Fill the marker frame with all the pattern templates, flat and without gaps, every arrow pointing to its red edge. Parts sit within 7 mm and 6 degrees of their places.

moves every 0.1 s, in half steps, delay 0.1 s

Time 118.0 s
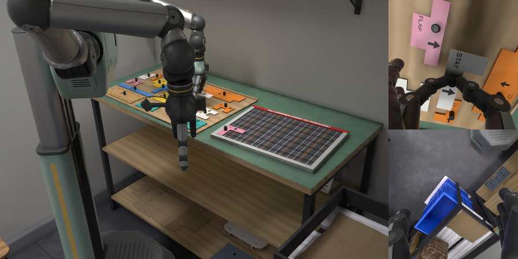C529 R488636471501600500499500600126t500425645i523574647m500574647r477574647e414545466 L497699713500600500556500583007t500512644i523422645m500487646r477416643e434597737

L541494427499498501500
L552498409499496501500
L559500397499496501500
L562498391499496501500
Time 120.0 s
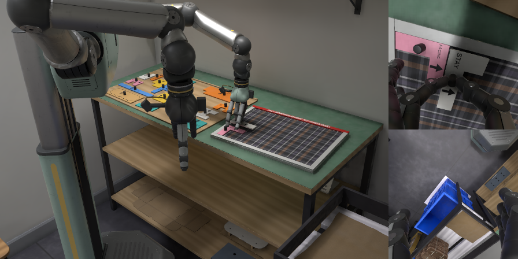C529 R488636470501600500499500600126t500425645i523574647m500574647r477574647e414545466 L538706644496600495549506587007t500512644i523422645m500487646r477416643e487604688

hold
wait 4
L497498503
hold
hold
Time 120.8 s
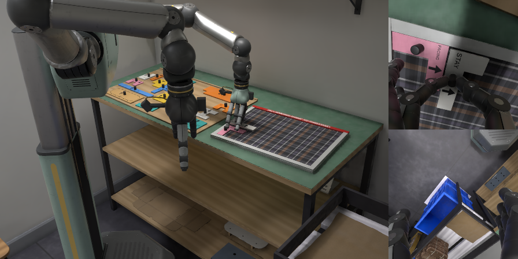C529 R488636470501600500499500600126t500425645i523574647m500574647r477574647e414545466 L538707644496600495549506587007t500512644i523422645m500487646r477416643e487605688

L497498503
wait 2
L497500500
L497502497
L497504497
L497506500
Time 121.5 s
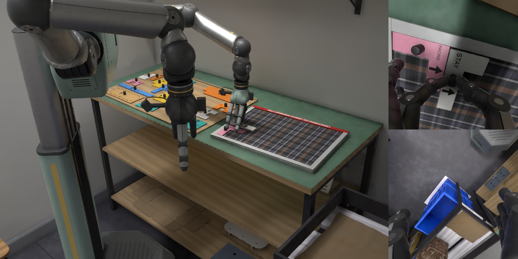C529 R488636470501600500499500600126t500425645i523574647m500574647r477574647e414545466 L538707643496600495549506587007t500512644i523422645m500487646r477416643e487606688

L497506503
L497504503
L496502501
L494502500
